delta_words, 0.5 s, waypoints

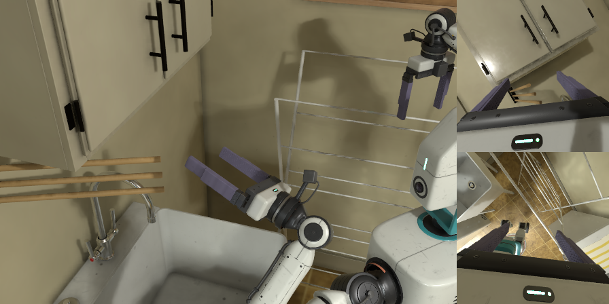R 544 692 1241, 0 100 0, 90 0 44, 128. L -46 570 824, -78 -27 57, 46 38 80, 128. Camera 2030, -1 56 83, 100 2 0

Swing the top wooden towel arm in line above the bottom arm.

done
